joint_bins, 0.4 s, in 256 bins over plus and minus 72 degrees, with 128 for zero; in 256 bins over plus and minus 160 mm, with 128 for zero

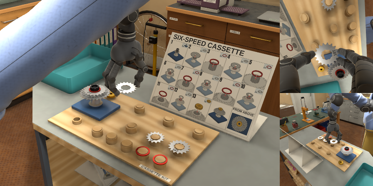R joints -29 130 24 111 -64 28 1, 677 -484 144, 2 3 -100, -72 70 1, 69, tips 0 -46 175, 15 45 177, -15 45 176. Torso joints 574. Base. Camera -315 -760 691, 85 19 -49, 23 -97 1

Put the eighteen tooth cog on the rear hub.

119 136 139 131 134 129 144 90 128 128 128 128 128 128 128 128 128 128 128 128 128
